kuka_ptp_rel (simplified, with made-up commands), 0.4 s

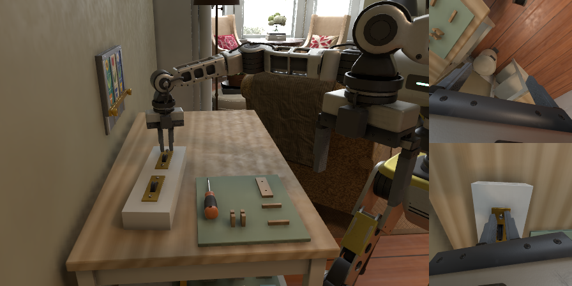R joints 95 70 -110 56 -80 79 97, 441 -584 72, 0 0 -100, -93 37 0, 17. L joints 105 19 -87 83 -77 100 -114, 463 51 249, 0 0 -100, 0 100 0, 110. Torso joints 336. Base. Camera 878 272 483, -54 -75 -39, -81 59 0

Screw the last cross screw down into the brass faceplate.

R: PTP_REL {A1 -0.45, A2 -0.16, A3 0.53, A4 -0.23, A5 -0.17, A6 0.12, A7 -49.08}
L: PTP_REL {A1 -1.07, A2 -0.05, A3 1.42, A4 0.10, A5 -1.10, A6 0.90, A7 0.28}
